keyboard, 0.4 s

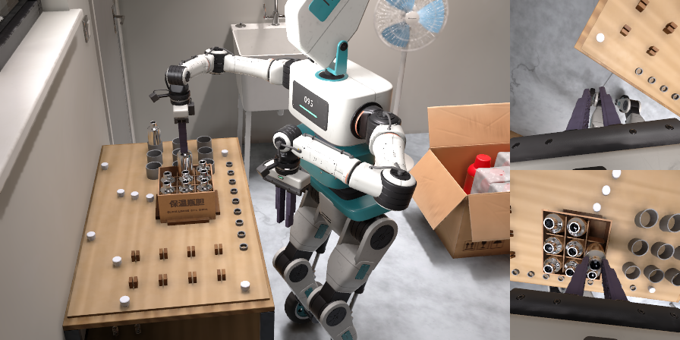R -244 930 1706, 1 100 0, -13 0 99, 27. L 84 938 1291, 0 100 0, -75 0 67, 20. Base. Camera 1145, 0 51 86, 100 0 0

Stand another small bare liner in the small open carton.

R> f17 x4
